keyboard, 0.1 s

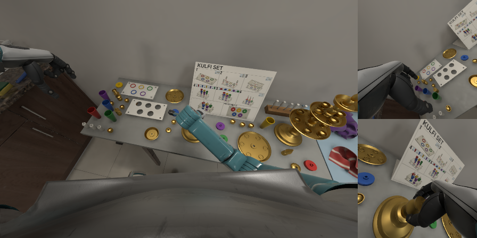R 90 555 314, 0 100 0, 67 0 74, 38, tips 16 19 124, 24 73 125, 6 72 125. L -368 267 294, 0 100 0, -15 0 -99, 50, tips 15 -2 125, 15 -91 126, 6 -43 74. Base. Head -3 59. Camera 662, 0 85 52, 100 0 0

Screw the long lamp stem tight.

R> z5 thumb 0 -4 0 index 0 3 0 middle 0 3 1
